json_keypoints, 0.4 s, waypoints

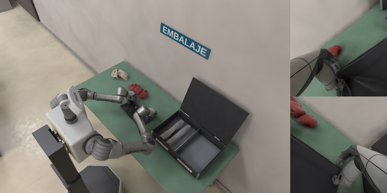R 708 -32 26, 1 0 -100, 100 -1 1, 40, tips 14 23 134, 25 79 135, 7 79 135, -11 79 131. L 711 223 27, 1 0 -100, -100 1 -1, 40, tips 14 -22 134, 24 -79 135, 6 -79 135, -12 -79 132. Base. Camera -154 -811 1603, 47 47 -75, 72 -69 2
{"right": {"points": [707.4, -31.7, 146.0, 678.1, -31.3, 25.8, 738.4, -31.7, 26.2], "thumb": [14.0, 22.6, 134.2], "index": [25.1, 79.1, 135.0], "middle": [6.9, 79.1, 134.9], "ring": [-11.3, 78.9, 131.2]}, "left": {"points": [710.1, 222.8, 146.8, 680.8, 223.6, 26.6, 741.2, 223.2, 27.0], "thumb": [14.0, -22.4, 133.9], "index": [24.3, -79.2, 135.4], "middle": [6.3, -78.7, 135.1], "ring": [-11.6, -78.8, 131.8]}, "base": [0.0, 0.0, 0.000]}

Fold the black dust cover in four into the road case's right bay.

{"right": {"points": [714.0, -32.8, 145.9, 684.7, -32.4, 25.6, 745.1, -32.9, 26.1], "thumb": [13.8, 22.8, 134.2], "index": [25.1, 79.1, 134.9], "middle": [6.4, 79.0, 134.7], "ring": [-11.2, 79.1, 131.5]}, "left": {"points": [715.6, 223.5, 145.8, 686.3, 224.2, 25.6, 746.7, 223.9, 26.0], "thumb": [13.6, -21.7, 133.7], "index": [24.3, -80.0, 135.8], "middle": [6.4, -79.0, 135.2], "ring": [-11.5, -79.1, 132.1]}}
